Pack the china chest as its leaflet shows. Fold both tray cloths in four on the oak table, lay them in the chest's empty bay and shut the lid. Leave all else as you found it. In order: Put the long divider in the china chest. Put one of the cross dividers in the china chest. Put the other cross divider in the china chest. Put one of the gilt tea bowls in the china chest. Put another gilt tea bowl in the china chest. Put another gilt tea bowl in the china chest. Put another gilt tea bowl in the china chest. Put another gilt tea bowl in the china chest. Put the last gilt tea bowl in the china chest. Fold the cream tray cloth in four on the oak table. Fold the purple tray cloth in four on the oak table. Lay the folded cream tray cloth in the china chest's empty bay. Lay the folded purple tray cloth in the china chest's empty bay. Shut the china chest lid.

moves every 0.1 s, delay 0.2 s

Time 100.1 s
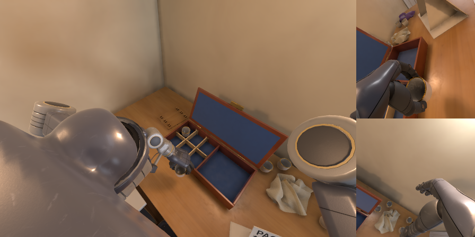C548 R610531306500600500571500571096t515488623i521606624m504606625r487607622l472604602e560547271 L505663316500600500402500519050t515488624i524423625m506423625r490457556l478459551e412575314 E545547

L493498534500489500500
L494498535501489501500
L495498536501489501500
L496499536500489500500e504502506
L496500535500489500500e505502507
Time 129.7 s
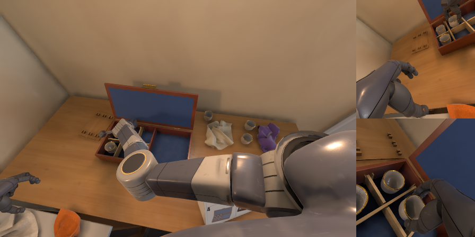C554 R432677352500600500470500595049t515512624i524577625m506576625r490543556l478542551e482590270 L371639266500600500513500401073t515497624i524410626m507409625r490460566l479461559e392548176 E481553

R502504499
R501502500
hold
hold
hold
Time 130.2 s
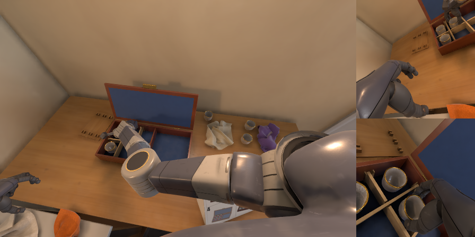C554 R432681352500600500470500595049t515512624i524577625m506576625r490543556l478542551e483592273 L371639266500600500513500401073t515497624i524410626m507409625r490460566l479461559e392548176 E481553

hold
hold
R502498499
hold
R501498499
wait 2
Rt500512499i499494500m500495499
Rt500504500i500498500m500498500
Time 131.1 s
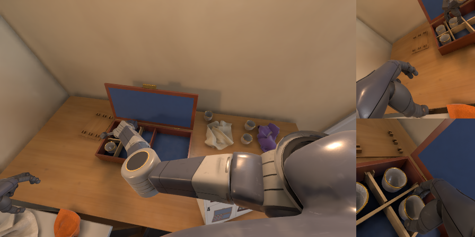C554 R432681352500600500470500595049t515512624i524577625m506576625r490543556l478542551e483592272 L371639266500600500513500401073t515497624i524410626m507409625r490460566l479461559e392548176 E481553

Rt500499500i500501500m500501500
Rt500498500i500502500m500502500
Rt500497500i500503500m500503500
Rt500497500i500504500m500504500
Rt500497500
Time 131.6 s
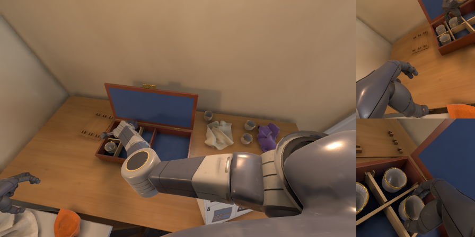C554 R432680352500600500470500595053t515510625i524579626m506578626r490543556l478542551e483592272 L370639266500600500513500401073t515497624i524410626m507409625r490460566l479461559e392548176 E481553

Rt500500499m500504500r500498502l500499501
Rt500501500i500501500
Rr500499502
Rr500500504l500500501
Rt500501500r500499504l501499505
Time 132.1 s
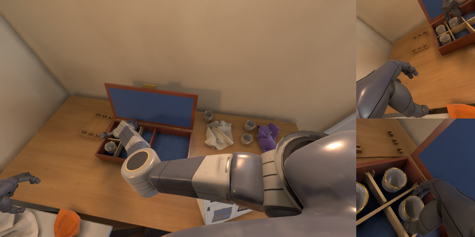C554 R432680352500600500470500595059t515509624i524583625m506583626r490541557l478541552e483592272 L370639266500600500513500401073t515497624i524410626m507409625r490460566l479461559e392548176 E481553

Rr500499506
Rl501499503
R502497499r500501503l500500502
R502494499r500500502l500500502
R501489499
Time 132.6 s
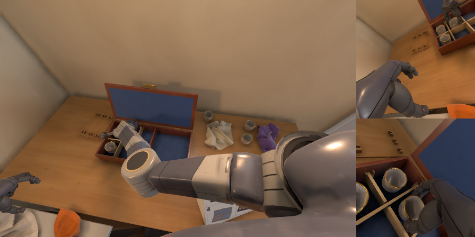C554 R432680352500600500470500595058t515510624i524583625m506583626r490540564l478540557e483592272 L370639266500600500513500401073t515497624i524410626m507409625r490460566l479461559e392548176 E481553

R501485499r500500501
R502481499l501500501
R504478499i500501500
R509479498e491479492
R515482497500499500500t500499500i500502500m500501500e491475492
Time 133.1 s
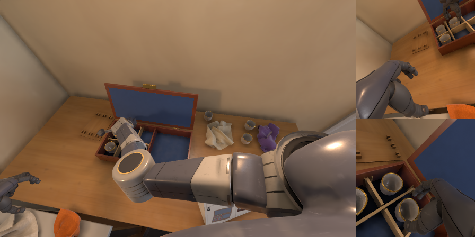C554 R432673352499600500470500595058t515510624i524583625m506583626r490540566l479539559e480587269 L371639266500600500513500401073t515497624i524410626m507409625r490460566l479461559e392548176 E481553

R523485495500498500500
R530489494500498500500t500498500i500502500m500503500
R534493493500498500500t500498500e495471499
R537496492500498499500t500499500m500501500e497476501
R539497492500497499500t500498500i499502500m500502500e498485499
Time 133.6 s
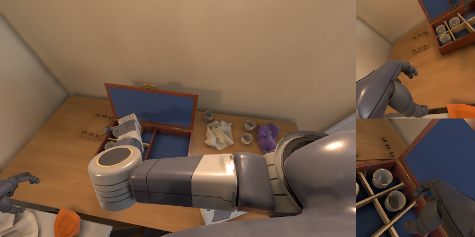C554 R443665350499600500468500595061t515509624i524585625m506585626r490540566l479540559e475572265 L371639266500600500513500401073t515497624i524410626m507409625r490460566l479461559e392548176 E481553

R540497492500497499500e499505486
R540497492500497499500t500497500i500503500m500503500e501522475
R541496491500497500500i500502500
R543496491500498501500t500497500i500503500m500502500
R544496492500498501500
